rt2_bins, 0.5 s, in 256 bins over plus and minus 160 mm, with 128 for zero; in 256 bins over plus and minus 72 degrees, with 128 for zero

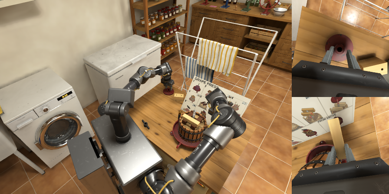R 655 -58 946, 20 2 -98, 11 -99 1, 27. L 708 508 828, 24 9 -97, 35 -94 0, 41. Base. Camera -53 -415 1825, 36 64 -68, 84 -53 -6

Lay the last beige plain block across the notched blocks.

0 113 162 165 128 128 210 255 128 128 128 128 128 128 160 128 128 128
